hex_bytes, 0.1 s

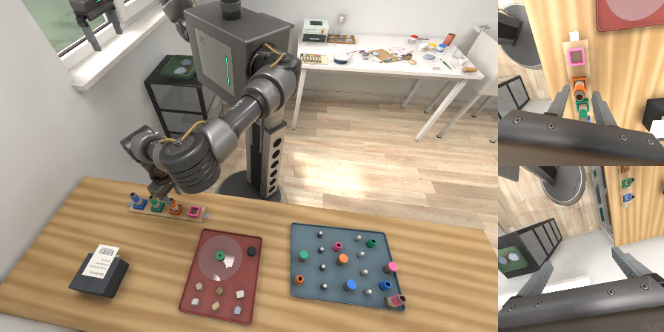R -468 295 786, -6 100 6, -23 5 -97, 110. L -294 714 433, 0 100 0, -48 0 -88, 43. Base. Camera 1646, -1 78 63, 100 2 0

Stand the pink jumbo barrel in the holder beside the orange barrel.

8008008008008008000009297DF8038008008009CD800800800
